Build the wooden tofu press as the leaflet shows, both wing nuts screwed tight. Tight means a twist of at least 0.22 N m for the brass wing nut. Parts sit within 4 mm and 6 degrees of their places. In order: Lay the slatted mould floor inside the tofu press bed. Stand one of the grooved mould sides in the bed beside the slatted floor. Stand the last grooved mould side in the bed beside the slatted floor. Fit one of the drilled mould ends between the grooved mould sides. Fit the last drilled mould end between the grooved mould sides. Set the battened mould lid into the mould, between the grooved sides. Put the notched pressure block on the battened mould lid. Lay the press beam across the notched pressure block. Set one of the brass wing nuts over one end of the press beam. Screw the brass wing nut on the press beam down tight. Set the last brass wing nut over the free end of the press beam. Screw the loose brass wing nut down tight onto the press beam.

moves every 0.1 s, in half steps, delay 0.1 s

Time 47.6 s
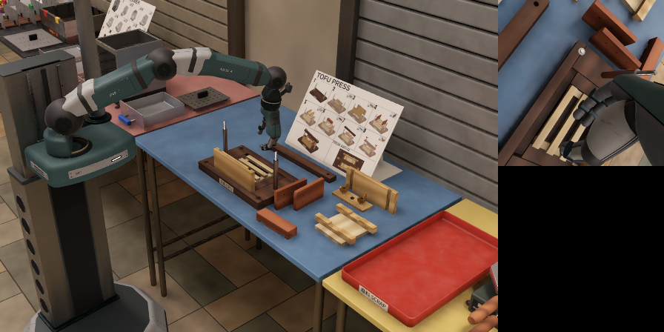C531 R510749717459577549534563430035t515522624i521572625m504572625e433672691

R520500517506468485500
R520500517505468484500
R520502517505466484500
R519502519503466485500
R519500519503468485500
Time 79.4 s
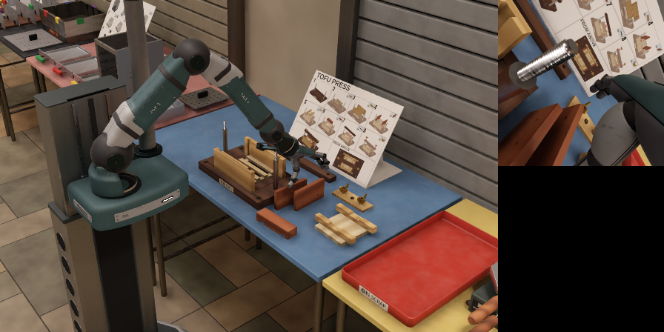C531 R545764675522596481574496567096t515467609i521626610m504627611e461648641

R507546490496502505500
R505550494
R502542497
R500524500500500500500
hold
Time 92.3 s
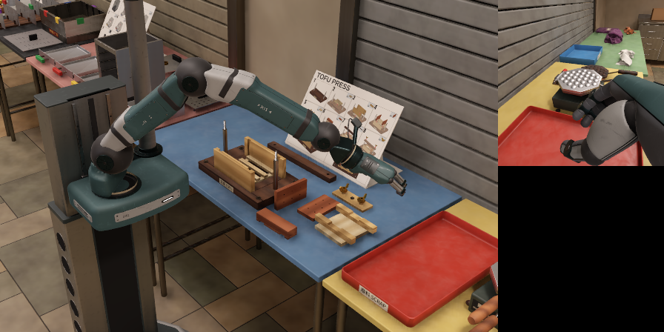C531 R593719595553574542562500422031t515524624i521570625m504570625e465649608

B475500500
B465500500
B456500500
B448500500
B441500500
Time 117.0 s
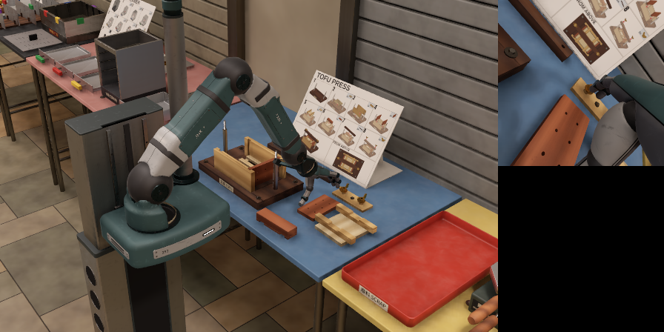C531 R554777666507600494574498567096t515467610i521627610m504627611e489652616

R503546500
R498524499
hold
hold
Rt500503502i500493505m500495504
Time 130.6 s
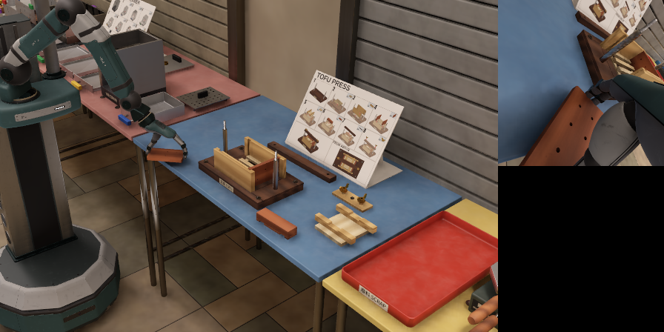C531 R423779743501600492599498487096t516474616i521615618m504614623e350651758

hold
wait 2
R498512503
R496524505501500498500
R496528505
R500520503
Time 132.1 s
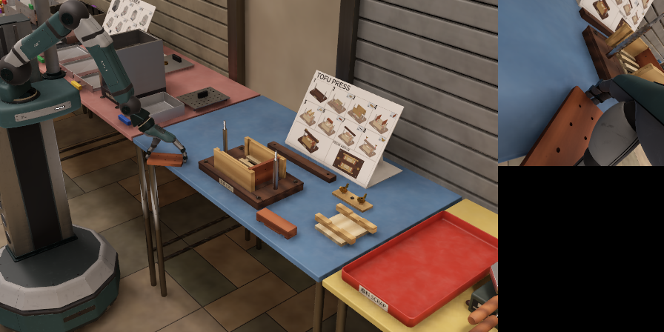C531 R422784744502600492599497486096t516474616i522616618m504615623e352654758

Rt499494496i500505496m500504496
Rt500491491i500510491m500511489
Rt501495496i500507495
Rt500500499m500507493
Rm500502498
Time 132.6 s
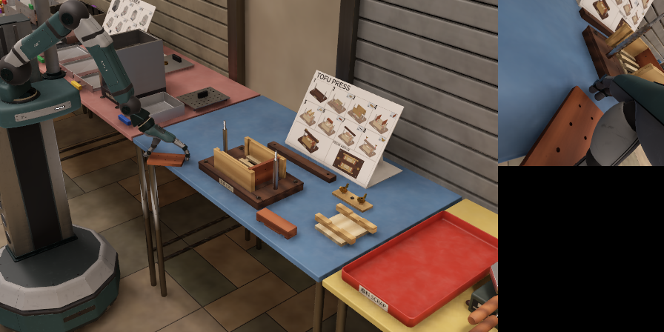C531 R422784744502600492599497486096t516465608i522625610m504626613e352654758

Rm500499500
Rt500501501
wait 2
R500472500t500507505i500487509m500488509
R500442500t500512508
R498424499i500487509m500488509
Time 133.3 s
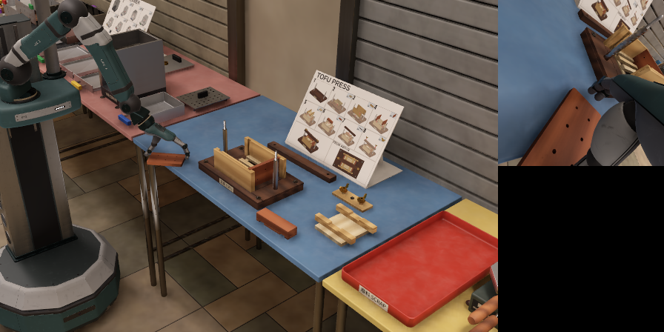C531 R422781744502600492599497486096t515471613i522620616m504621616e351653758

R498426499t500507504i500488507m500488507
R500454500t500503502i500489506m500488505
R500482500t500503502i500486504m500487503
Rt500505503i500488502m500488501
Rt500508504i500488500m500488500
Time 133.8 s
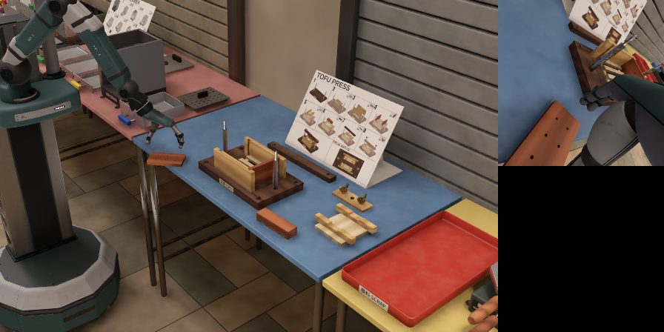C531 R422769744502600492599497486096t515482620i521600626m504602626e343645760

Rt500512504i500490500m500489500
Rt500513503i500490500m500489500 B500500499
Rt500510501i500489500m500488500 B500500495
Rt500513500i500489500m500488500 B502500487
Rt500511500i500496500m500495500 B504500476
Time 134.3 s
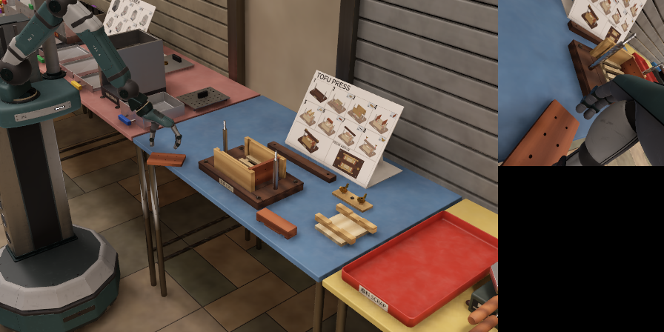C531 R422769743501600492599497486070t515498625i521583626m504583626e343645759

Rt500512500i500495500m500495500 B506500466
R500500497t500512500 B507500457
Rt500506500i500499500m500499500 B508500450
Rt500503500i500496499m500497499 B509499441
Rt500503500i500499500m500499500 B511499434
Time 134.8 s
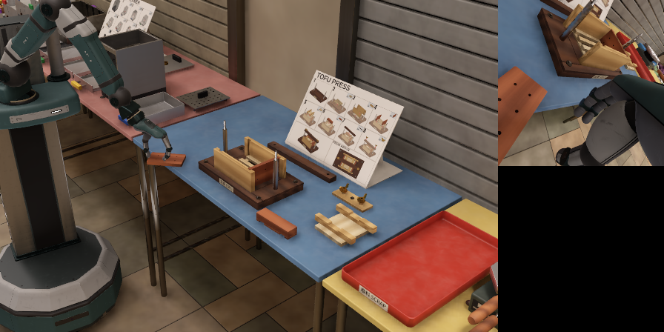C531 R415769717500600492595497470049t515513625i521576626m504577625e340645746

R500500497500502500500i500497500m500498500 B512499428
Rt500509499i500496499m500497499 B513499424
R498500499t500502500i500501500m500501500 B513499419
R498500499500500500500m500501500 B514499417
B514499415
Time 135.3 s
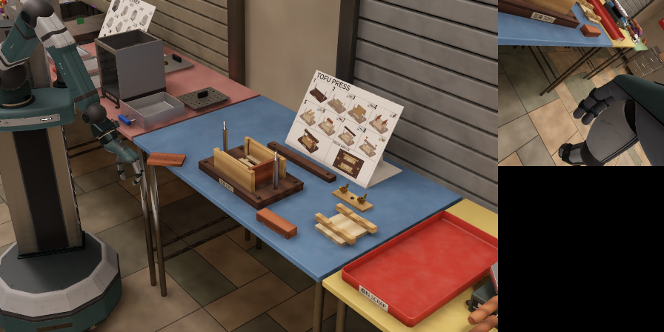C531 R397769680498600493584498447041t515519624i521574625m504575625e332645729

Rt500499500 B514499415
B514499414
B513499417
B513499419
B513499423
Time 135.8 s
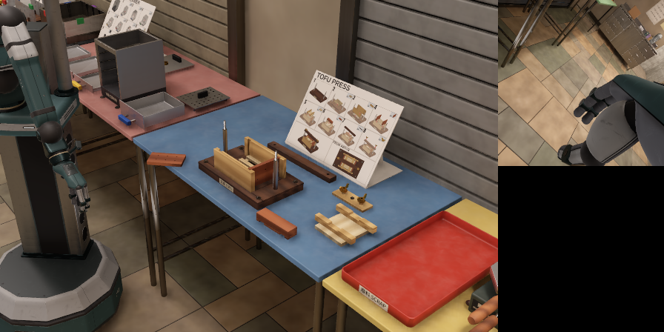C531 R363769643496600494565498424044t515517624i521576625m504576625e316645709

B512499429
B511499436
R500498503 B509499443
B508499450
B507499458
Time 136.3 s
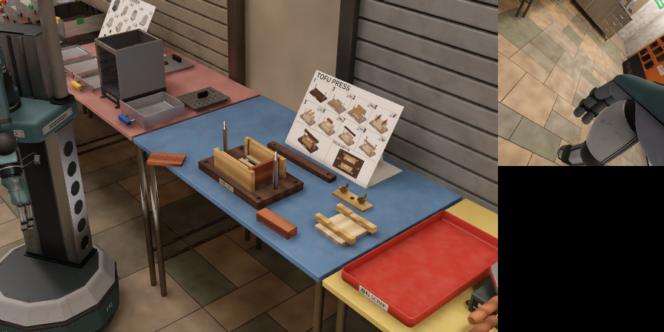C531 R330769622495600495545498411044t515517624i521576625m504576625e299645697

R500500500 B506499469
B504499478
R502500501 B502499488
B501499497
R502500501 B506500508
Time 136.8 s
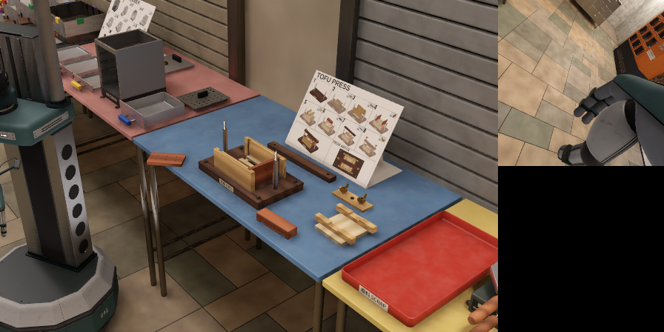C531 R317769617494600495537498407044t515517624i521576625m504576625e291645693

B513500519
B522500532
R501502498 B529501543
B536501554
B542502562
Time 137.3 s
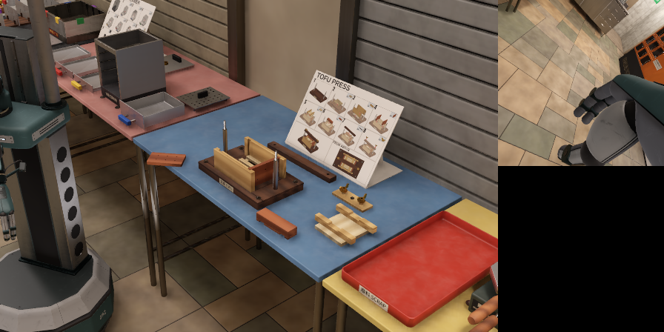C531 R329769611495600494547497412044t515517624i521576625m504576625e295645683

R501500498500500500500 B547503570
B552504578
B556504580
B558505582
R500500500 B559505585
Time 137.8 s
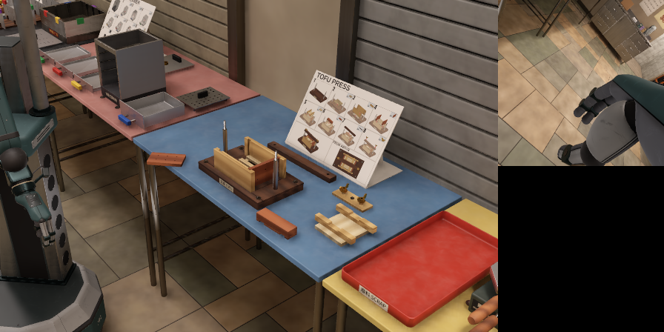C531 R358769602497600494568497427044t515517624i521576625m504576625e307645664

B560505587
B560505584
B558505582
B555505577
B551504570
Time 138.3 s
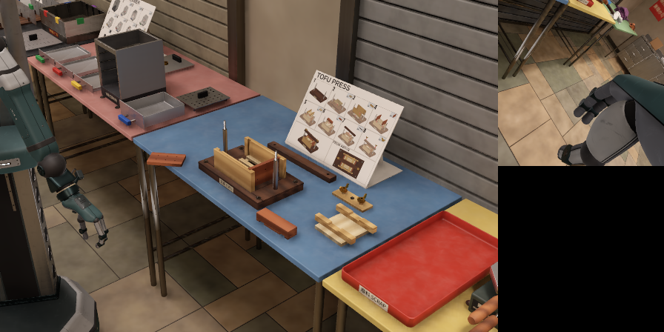C531 R394769604499600493587498451044t515517624i521576625m504576625e326645647

B547504563
B541503555
B535503547
R500500500 B528502536
R498498499 B520502526
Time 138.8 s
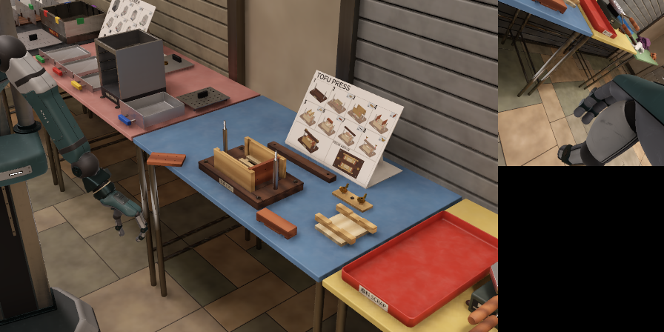C531 R415769609500600493595498468044t515517624i521576625m504576625e339645640

B512501515
R496498499
R497500500
hold
hold
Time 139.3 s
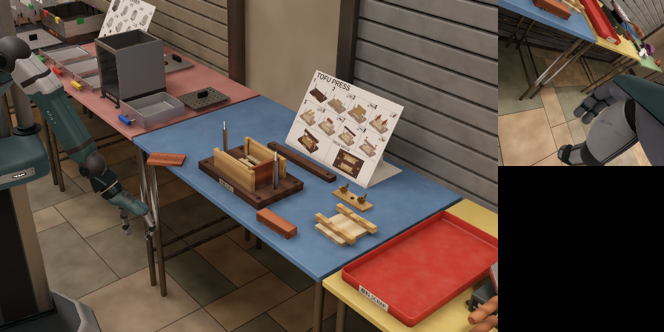C531 R418769610500600493596497471044t515517624i521576625m504576625e343645637

hold
hold
hold
hold
R500500503 B500500500
R503498512505506496500
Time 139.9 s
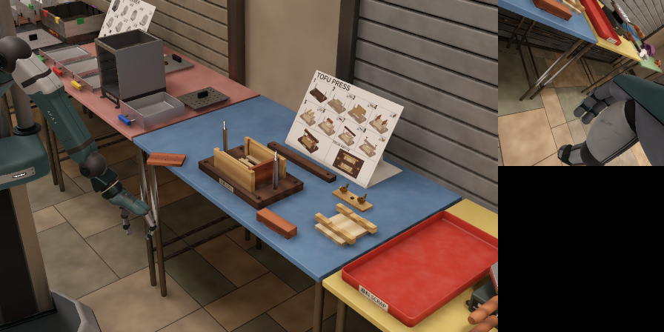C531 R419769610500600493596497471044t515517624i521576625m504576625e343645637

R507498525512512494500
R512498538519518491500
R513498549523522489500
R513498557524522488500
R512496558527524487500
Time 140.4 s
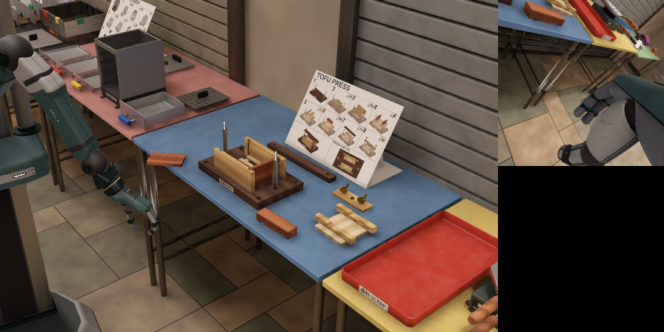C531 R422769619507600506591496458044t515517624i521576625m504576625e344644641

R512498558527524487500
R510498557527522487500
R508500560527522490500
R506498559529522491500
R505498561529522491500
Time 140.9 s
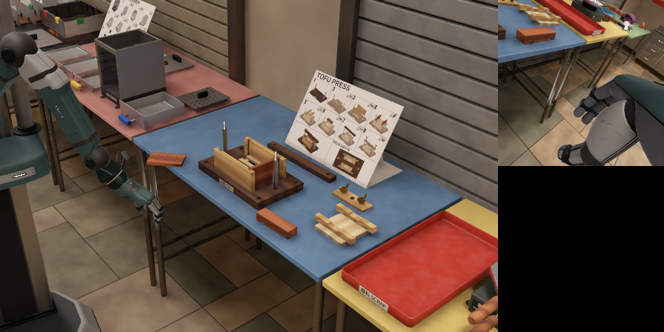C531 R424768633520595524581498441044t515517624i521576625m504576625e345644645

R504498560530522490500
R502498561530520490500
R501500563529520491500
R500500562530520492500
R498500560532520494500
